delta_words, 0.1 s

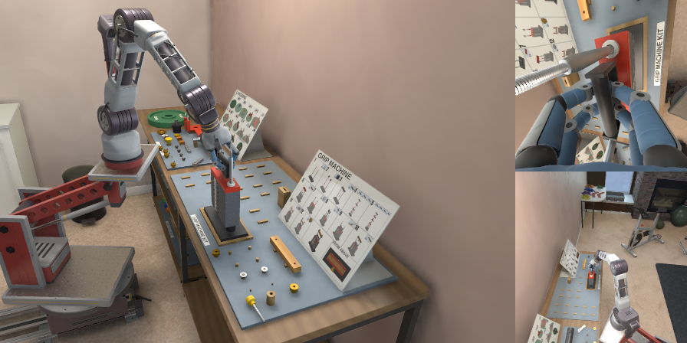R -79 542 1141, 34 93 15, -91 37 -19, 0, tips 18 -6 143, 18 3 144, -18 9 145, -18 -1 143. Base. Camera 798, 2 44 90, 100 -4 0

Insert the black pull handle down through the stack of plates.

R down 13 tipaway 0t500519488i500471479m500468479r500528480 B500500500
